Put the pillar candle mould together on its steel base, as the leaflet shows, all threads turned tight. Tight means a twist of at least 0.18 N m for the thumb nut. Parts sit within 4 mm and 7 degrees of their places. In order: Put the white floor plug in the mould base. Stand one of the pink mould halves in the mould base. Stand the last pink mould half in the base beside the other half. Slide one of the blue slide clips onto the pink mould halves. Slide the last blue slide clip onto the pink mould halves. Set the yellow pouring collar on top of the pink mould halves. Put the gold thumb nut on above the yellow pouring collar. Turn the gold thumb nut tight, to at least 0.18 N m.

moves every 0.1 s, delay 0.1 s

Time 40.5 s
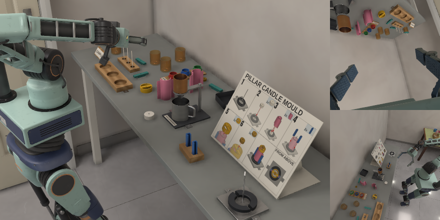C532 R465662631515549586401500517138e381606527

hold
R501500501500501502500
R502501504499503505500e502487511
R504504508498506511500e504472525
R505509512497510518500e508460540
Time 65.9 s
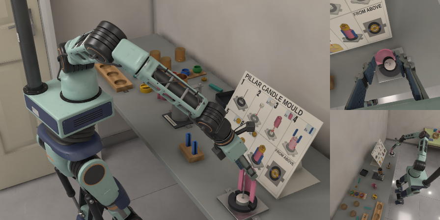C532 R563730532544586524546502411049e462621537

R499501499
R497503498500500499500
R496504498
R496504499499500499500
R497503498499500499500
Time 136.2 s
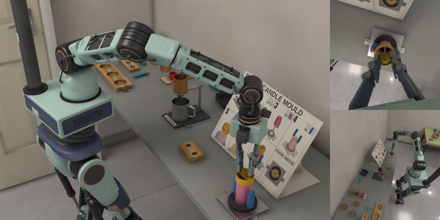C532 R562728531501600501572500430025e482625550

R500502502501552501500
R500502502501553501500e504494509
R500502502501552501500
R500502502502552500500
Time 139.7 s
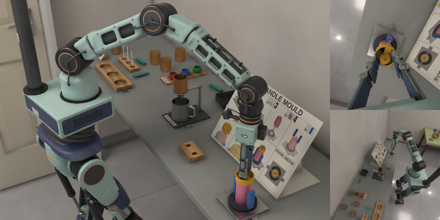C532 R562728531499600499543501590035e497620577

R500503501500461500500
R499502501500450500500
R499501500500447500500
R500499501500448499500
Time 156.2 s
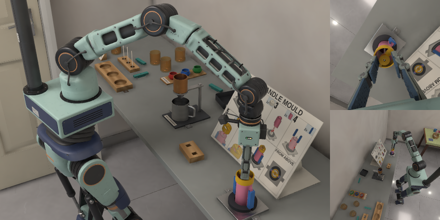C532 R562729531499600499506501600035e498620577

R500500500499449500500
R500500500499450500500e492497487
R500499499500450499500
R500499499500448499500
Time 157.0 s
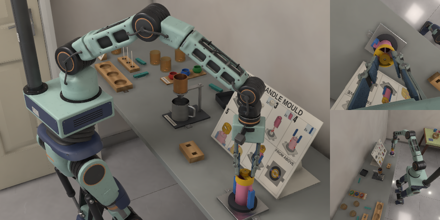C532 R562729531500600499400500501035e491619566

R500500500499449499500
R500499500500448500500e492504485
R501500500500449500500
R501500499500450500500
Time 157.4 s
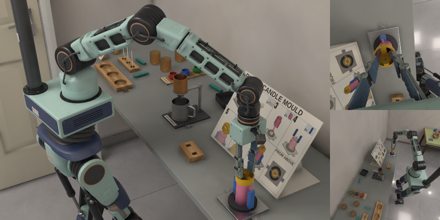C532 R562729531501600500427501431035e488620560

R500500500499449500500
R500500501499450499500
R499500501500449500500
R500500500500449500500e494508486
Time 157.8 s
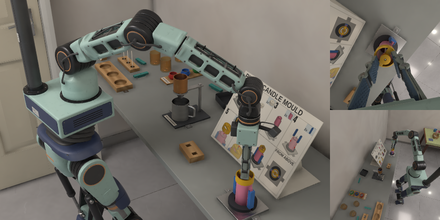C532 R563729531501600500485500401035e486621557

R500500499500448500500
R500500499499449500500
R500500501499450499500
R500500501500455499500
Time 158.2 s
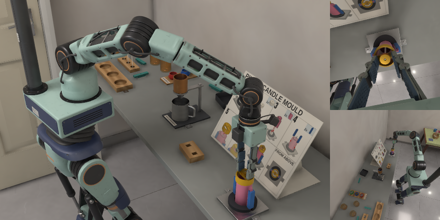C532 R563729531500600501565500424035e483624551

R500500500500468500500
R500500500500483500500
R500500500500493500500
hold
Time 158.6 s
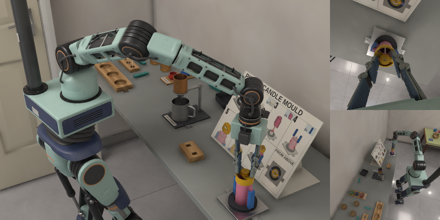C532 R562729532500600501590500456035e483625550

hold
R501500501500500500479
hold
R500500500
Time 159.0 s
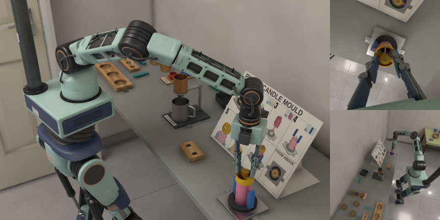C532 R562729531500600501590501457034e483626550

hold
hold
hold
R500500500500510500500
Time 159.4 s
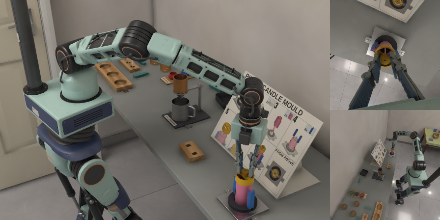C532 R562729532500600501590501457024e483626550

R500500500500531500500e501497503
R500500500500547500500
R500500500501551500500
R500500500501552501500
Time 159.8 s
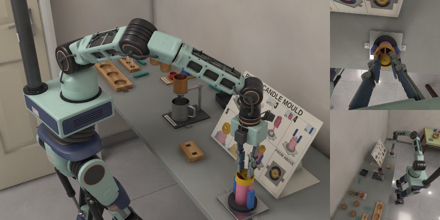C532 R563729531501600501559500419024e484623553

R500500500501552501500
R499500500501552501500e505495509
R499501500501553501500
R499501501501552501500
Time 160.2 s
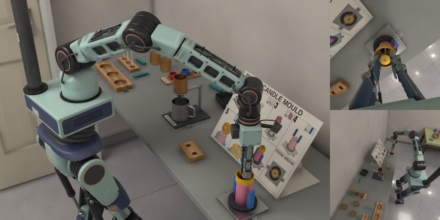C532 R563729531501600500485500401024e486621557

R499501501501553500500
R499501501501552500500
R499501501502552500500e505499509
R499501501502552500500
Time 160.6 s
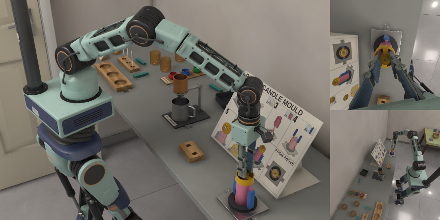C532 R563729531501600499425500434024e489619562

R499501502501552500500
R500501502501552500500
R500501502501553500500
R500502502501553500500e506501509
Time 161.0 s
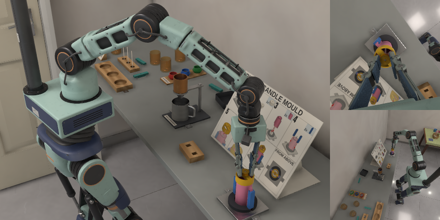C532 R562729531501600498400501506024e491618567

R500502502501552501500
R500502502501553501500
R500502502501553501500
R500502502501553500500
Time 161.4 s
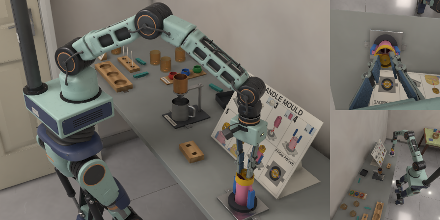C532 R562729531500600498433501574024e494619572

R501502502501553500500
R501502502501546501500
R501502501501532501500
R501502501501521500500e502502500
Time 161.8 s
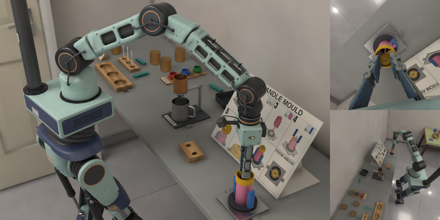C532 R562729531499600499502501600024e497620577

R501502501501518500500
R501502501501517500500
R501502501501517500500
R501502501501514500500
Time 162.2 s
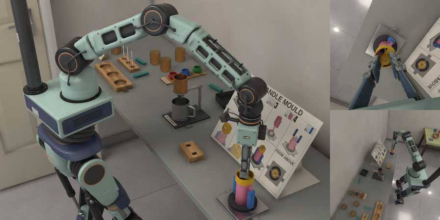C532 R562729531499600499534501594024e499621579

R501502501501507500500
hold
hold
R501502501501499500511
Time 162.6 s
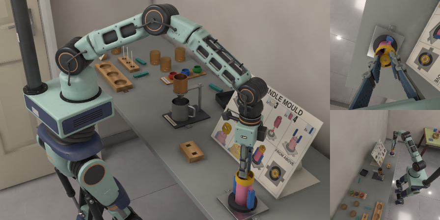C532 R562729531499600499544501590024e499621579

hold
hold
hold
R499500499500490500500
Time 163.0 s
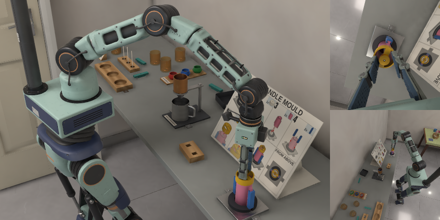C532 R562729532499600500543501590035e499621579

R500500499500471499500
R500500499499455499500
R500499499499450499500
R500500500500449500500e492497487
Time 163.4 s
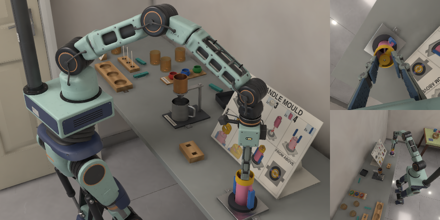C532 R562729531499600499506501600035e498620577

R500500499500449500500
R500499499499449499500
R501499500499448499500
R500500500500448500500
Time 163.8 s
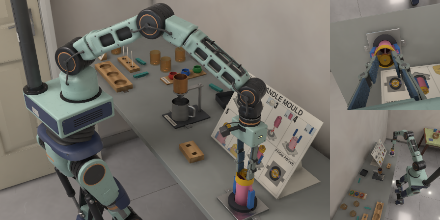C532 R562729531500600498428501570035e494619571

R500501500500450500500
R500500500500450500500e492501486
R500499500499449500500
R500500499500448500500
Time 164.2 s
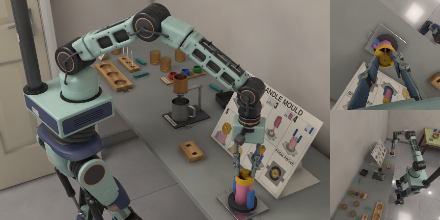C532 R562729531500600499400500502035e491619566

R501500500500448500500
R501500500500450499500
R500500500500449499500
R500500500499449500500e493504486
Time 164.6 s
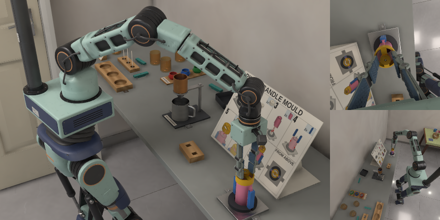C532 R563729531501600500421501438035e489620562

R501500501499449500500
R501500500500450500500
R500500500500449500500
R500499500500449499500
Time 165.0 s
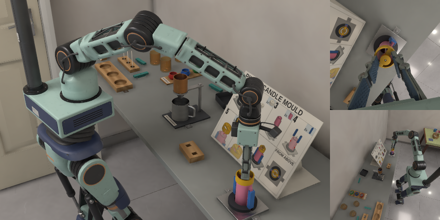C532 R563729531501600500486500401035e486622557

R500500501500449499500
R499500500499450500500
R500500500499449500500e495508490
R500500500500456500500
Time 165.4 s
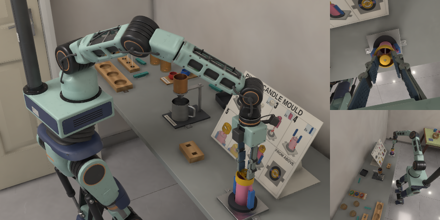C532 R563729531500600501558501419035e484624553

R500500500500469500500
R500499500500483500500
R500500501500493500500
hold
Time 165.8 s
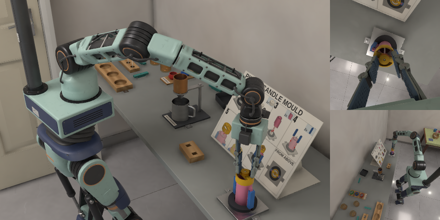C532 R563729531500600501590501457035e483626550

hold
R500500500500500500479
hold
hold
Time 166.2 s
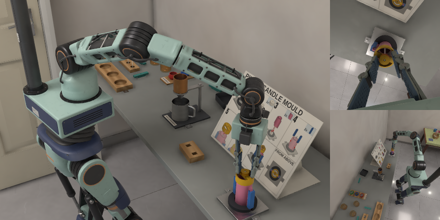C532 R563729531500600501590501457033e483626550

R501500500
hold
hold
R501500500500511499500
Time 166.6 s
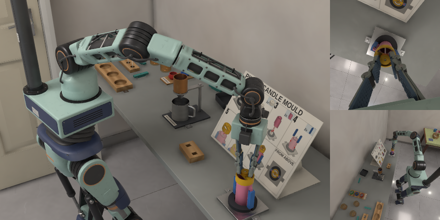C532 R562729532499600501590501457024e483626550

R501500500500531500500
R501500500500547500500e503494507
R501500500500552500500
R501501499500553500500
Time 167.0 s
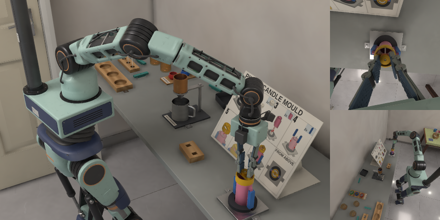C532 R563729531501600501559501419024e484624553

R501501499501554500500
R501501500501553500500
R501501500501554500500e505495510
R500501500501553501500
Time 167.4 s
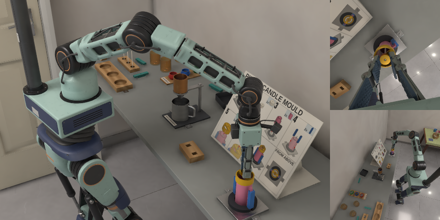C532 R563729531501600500492500400024e486621557

R500501500501554500500
R500501500501553500500
R500502500501553500500
R500502500501553500500e505499509
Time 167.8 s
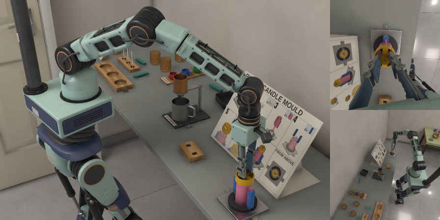C532 R562729531501600499417500444024e490619563

R500502501501554500500
R500502501501554500500
R500502501501553500500
R500502501501554500500
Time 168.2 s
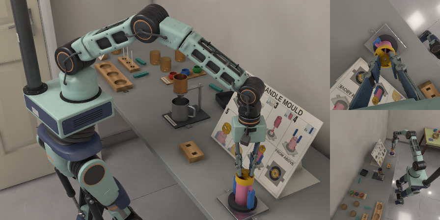C532 R562729531500600499400500510024e492619567

R500502501501554500500
R500502501501547501500e506503508
R501502501501534501500
R501502501500523501500
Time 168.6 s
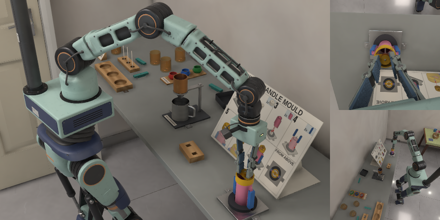C532 R562729531500600499435501576024e494619572

R501502501500519500500
R501502501500517500500
R501502501500512500500
R501502501500509500500
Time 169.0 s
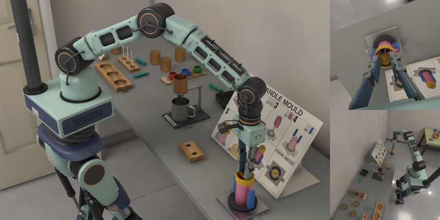C532 R562729531499600499462501593024e496620574

R501502501501507500500
R500502501501507500500
R500503501500507500500
R500503501500506500500
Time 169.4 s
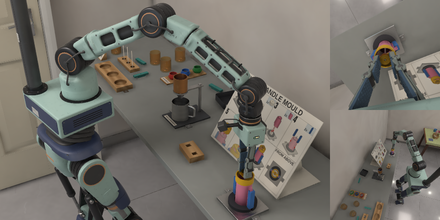C532 R562729531499600499470501595024e496620575

hold
hold
R500500500500500500500
hold
hold
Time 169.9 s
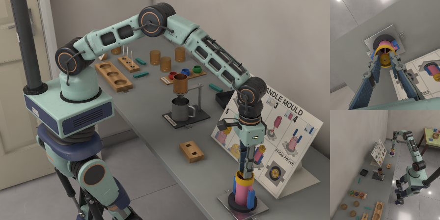C532 R562729531499600499474501597024e496620575

hold
R500500500500500500520
hold
hold
hold
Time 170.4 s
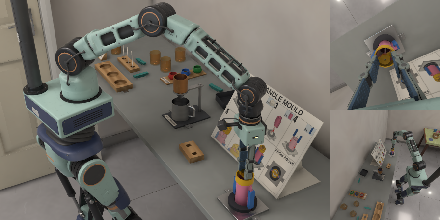C532 R562729531499600499475501597045e496619575

hold
R500497500
R500493500501501500500
R500484501500501499500
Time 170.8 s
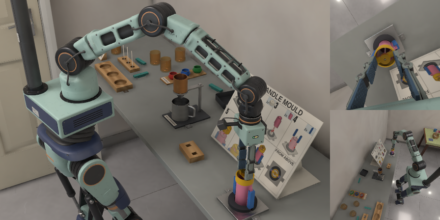C532 R562727531499600499475501597045e496619575

R498476501499500497500
R493470504496500491500
R487469506493500484500
R483473509492500482500
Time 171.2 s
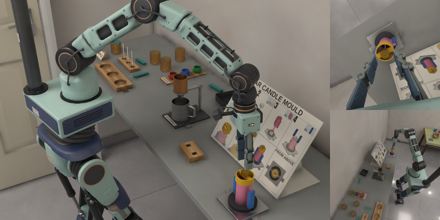C532 R561717532509599495476507597045e491610578

R481478510492500483500
R484486508494500488500
R489491504496500493500
R494495501498500497500
